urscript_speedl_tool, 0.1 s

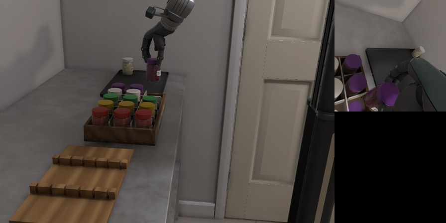R -38 274 1206, -1 100 0, -65 -1 76, 39, tips 15 19 124, 24 73 125, 6 75 125, -10 42 56, -22 42 51. Base. Camera 446, 1 36 93, 100 -3 0

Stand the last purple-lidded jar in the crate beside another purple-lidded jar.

speedl(in_tool([0.033, -0.052, 0.008, 0.00, 0.00, 0.00]), a=5)
rq_move(190)
set_thumb([0.000, 0.000, 0.000])
set_index([0.000, 0.000, 0.000])
set_middle([0.000, 0.000, 0.000])
set_ring([0.000, 0.000, 0.000])
set_little([0.000, 0.000, 0.000])
set_base([0.000, 0.000, 0.00])
